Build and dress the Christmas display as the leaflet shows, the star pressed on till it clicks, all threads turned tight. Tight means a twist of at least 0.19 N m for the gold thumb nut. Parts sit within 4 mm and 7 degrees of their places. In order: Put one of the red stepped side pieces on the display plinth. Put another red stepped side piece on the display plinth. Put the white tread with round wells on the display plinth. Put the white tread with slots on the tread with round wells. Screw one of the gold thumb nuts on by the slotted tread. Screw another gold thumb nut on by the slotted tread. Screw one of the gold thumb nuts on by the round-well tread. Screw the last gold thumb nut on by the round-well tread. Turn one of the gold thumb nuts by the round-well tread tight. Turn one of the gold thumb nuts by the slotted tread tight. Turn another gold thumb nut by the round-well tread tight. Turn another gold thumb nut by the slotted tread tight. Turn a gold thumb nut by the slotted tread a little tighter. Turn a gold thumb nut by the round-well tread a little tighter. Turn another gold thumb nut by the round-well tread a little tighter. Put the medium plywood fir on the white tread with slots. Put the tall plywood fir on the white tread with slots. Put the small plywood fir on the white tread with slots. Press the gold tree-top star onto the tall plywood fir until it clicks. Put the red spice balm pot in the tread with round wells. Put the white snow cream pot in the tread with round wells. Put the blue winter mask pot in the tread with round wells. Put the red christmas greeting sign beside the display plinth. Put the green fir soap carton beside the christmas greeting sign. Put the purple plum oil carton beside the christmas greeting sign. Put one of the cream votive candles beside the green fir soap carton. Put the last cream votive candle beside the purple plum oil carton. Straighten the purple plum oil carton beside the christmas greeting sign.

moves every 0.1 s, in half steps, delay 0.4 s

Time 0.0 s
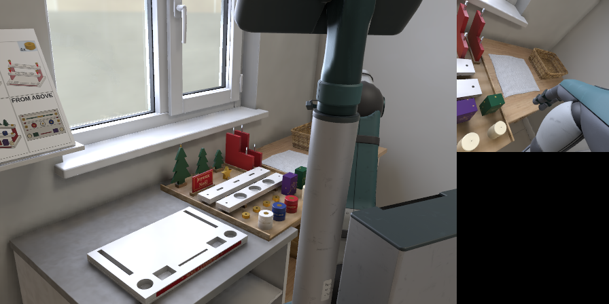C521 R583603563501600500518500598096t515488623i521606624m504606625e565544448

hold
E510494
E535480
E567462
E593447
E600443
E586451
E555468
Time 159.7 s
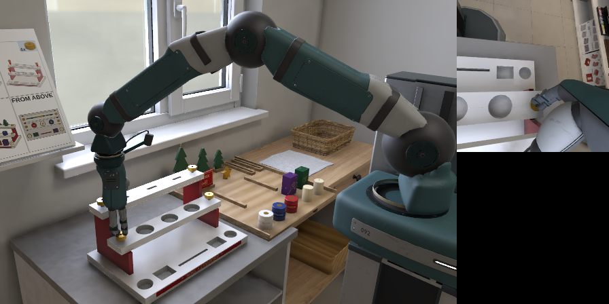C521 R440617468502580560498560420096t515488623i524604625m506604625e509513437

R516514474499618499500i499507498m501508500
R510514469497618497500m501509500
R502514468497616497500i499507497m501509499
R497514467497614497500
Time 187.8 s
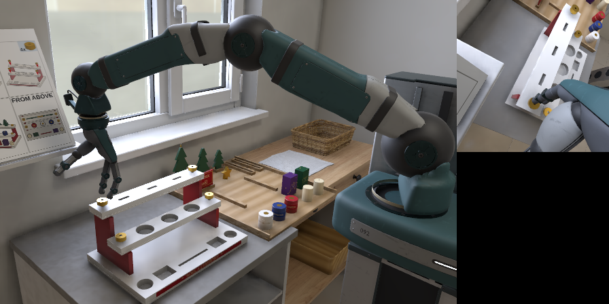C521 R419597462456580458557560555096t515488623i523606624m505619622e509513439

R532502505500392500500
R529502511500392500500
R526502516500392500500
R523502522500392500500
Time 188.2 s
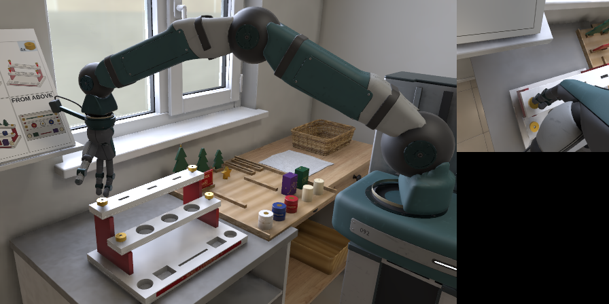C521 R427598459501580440499560580096t515488623i523606624m506607625e511511440

R518502525500392500500
R512502527500392500500
R506502530500392500500
R500502533500390500500
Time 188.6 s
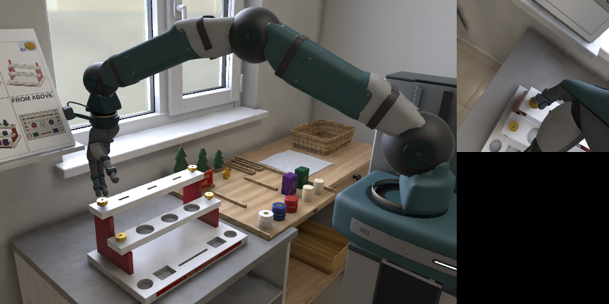C521 R434598462540580455446560559096t515488623i523606624m506607625e511512441

R493500534500388500500
R486500529501388499500
R479502525500388500500
R477504519500388500500
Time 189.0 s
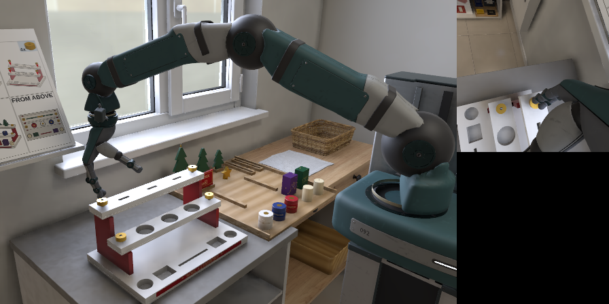C521 R438598469560580499420560502096t515488623i523606624m506607625e510515443

R473502515500388500500
R470500509500388500500
R469502502500392500500
R479512498500430500500
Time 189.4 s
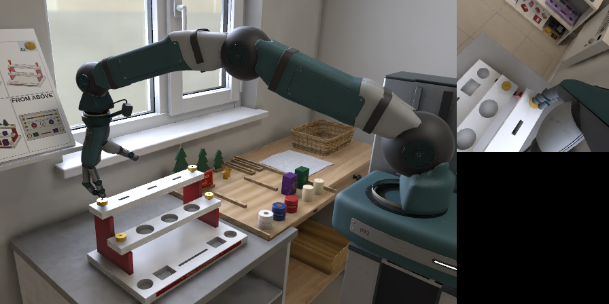C521 R434599478540580545446560441096t515488623i523606624m506607625e507521443

R493524498500478500500
R511518503500538500500
R525516504500588500500
R531516501500612500500i501502499
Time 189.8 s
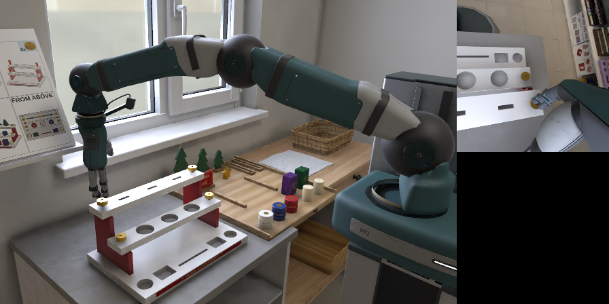C521 R426599480494580560508560421096t515488623i523606624m506607625e506524442

R531514495500616500500m501503501
R529516487500616500500m501504501
R526516481500616500500i501502499
R523516478499614499500i501503499
